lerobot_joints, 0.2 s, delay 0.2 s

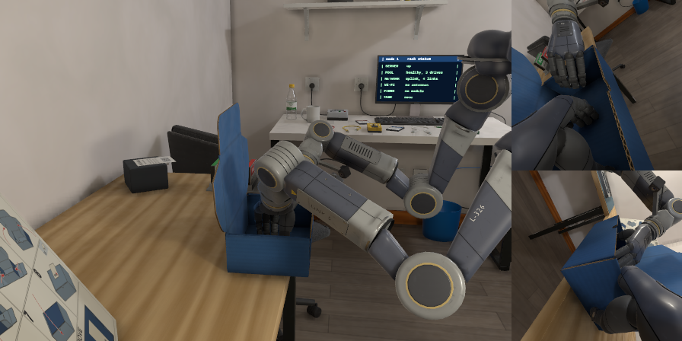R joints 24 26 -19 90 58 -87 -97, 528 -123 822, 51 18 -84, -9 98 15, 6, tips 12 45 123, 21 65 124, 4 66 124, -13 66 121, -28 75 110. L joints 18 42 -41 81 56 -87 -47, 501 36 817, 2 0 -100, -20 98 -1, 74, tips 14 -1 124, 21 -91 125, 4 -89 125, -12 -93 122, -28 -93 107. Torso joints 502. Base. Camera 391 929 1238, 17 -95 -27, -98 -17 -1
{"right_j1.pos": 23.5, "right_j2.pos": 26.0, "right_j3.pos": -18.7, "right_j4.pos": 89.7, "right_j5.pos": 57.7, "right_j6.pos": -87.2, "right_j7.pos": -97.0, "right_grip.pos": 6, "right_thumb_x.pos": 12.1, "right_thumb_y.pos": 44.8, "right_thumb_z.pos": 122.6, "right_index_x.pos": 20.7, "right_index_y.pos": 65.4, "right_index_z.pos": 124.2, "right_middle_x.pos": 4.3, "right_middle_y.pos": 66.1, "right_middle_z.pos": 124.3, "right_ring_x.pos": -12.8, "right_ring_y.pos": 66.5, "right_ring_z.pos": 121.3, "right_little_x.pos": -27.8, "right_little_y.pos": 74.9, "right_little_z.pos": 109.6, "left_j1.pos": 17.9, "left_j2.pos": 42.1, "left_j3.pos": -41.2, "left_j4.pos": 81.4, "left_j5.pos": 56.5, "left_j6.pos": -87.4, "left_j7.pos": -46.6, "left_grip.pos": 77, "left_thumb_x.pos": 13.8, "left_thumb_y.pos": -1.2, "left_thumb_z.pos": 124.3, "left_index_x.pos": 20.6, "left_index_y.pos": -91.4, "left_index_z.pos": 125.3, "left_middle_x.pos": 3.6, "left_middle_y.pos": -89.4, "left_middle_z.pos": 124.7, "left_ring_x.pos": -12.2, "left_ring_y.pos": -92.5, "left_ring_z.pos": 121.7, "left_little_x.pos": -27.7, "left_little_y.pos": -93.3, "left_little_z.pos": 107.2, "t1.pos": 501.7, "forward.pos": 0.0, "left.pos": 0.0, "turn_left.pos": 0.0}

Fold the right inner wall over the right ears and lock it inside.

{"right_j1.pos": 23.3, "right_j2.pos": 24.7, "right_j3.pos": -19.3, "right_j4.pos": 88.7, "right_j5.pos": 56.5, "right_j6.pos": -85.7, "right_j7.pos": -100.0, "right_grip.pos": 0, "right_thumb_x.pos": 16.0, "right_thumb_y.pos": 53.8, "right_thumb_z.pos": 119.5, "right_index_x.pos": 20.7, "right_index_y.pos": 63.7, "right_index_z.pos": 123.9, "right_middle_x.pos": 4.4, "right_middle_y.pos": 65.0, "right_middle_z.pos": 123.6, "right_ring_x.pos": -12.7, "right_ring_y.pos": 65.3, "right_ring_z.pos": 121.1, "right_little_x.pos": -27.9, "right_little_y.pos": 75.0, "right_little_z.pos": 109.6, "left_j1.pos": 17.5, "left_j2.pos": 43.2, "left_j3.pos": -40.9, "left_j4.pos": 81.3, "left_j5.pos": 57.1, "left_j6.pos": -88.9, "left_j7.pos": -45.9, "left_grip.pos": 66, "left_thumb_x.pos": 14.8, "left_thumb_y.pos": -9.7, "left_thumb_z.pos": 124.3, "left_index_x.pos": 20.6, "left_index_y.pos": -83.4, "left_index_z.pos": 125.3, "left_middle_x.pos": 3.6, "left_middle_y.pos": -84.4, "left_middle_z.pos": 124.7, "left_ring_x.pos": -12.2, "left_ring_y.pos": -80.5, "left_ring_z.pos": 121.7, "left_little_x.pos": -27.7, "left_little_y.pos": -84.3, "left_little_z.pos": 109.2, "t1.pos": 499.4, "forward.pos": 0.0, "left.pos": 0.0, "turn_left.pos": 0.0}
